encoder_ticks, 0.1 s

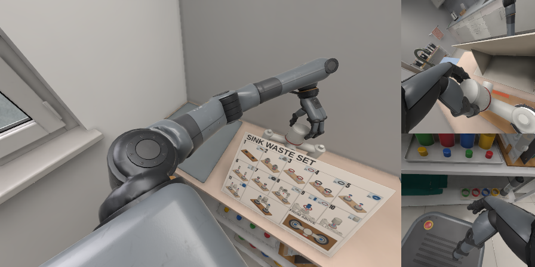R joints -14 13 -33 51 -148 15 -162, 190 -65 478, -37 37 -85, 90 -9 -43, 96, tips 17 -13 122, 29 106 123, 6 107 125, -18 107 121. L joints 72 34 -36 51 97 -95 -73, 678 144 1071, 2 -1 -100, 20 98 0, 61, tips 17 -7 123, 27 -85 125, 6 -85 124, -13 -42 57. Torso joints 710. Base. Head 54 46. Camera 98 64 1466, 41 56 -72, 81 -59 0
1889,2192,1673,2631,366,2223,199,96,17,-13,122,29,106,123,6,107,125,-18,107,121,2862,2434,1635,2630,3147,965,1215,61,17,-7,123,27,-85,125,6,-85,124,-13,-42,57,710,0,0,2048,2663,2569

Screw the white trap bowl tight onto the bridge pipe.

1889,2192,1674,2632,365,2224,200,96,17,-13,122,29,106,124,6,107,125,-18,107,121,2871,2423,1628,2605,3145,954,1201,47,18,-21,123,27,-79,125,6,-78,124,-13,-43,56,709,0,0,2048,2661,2569
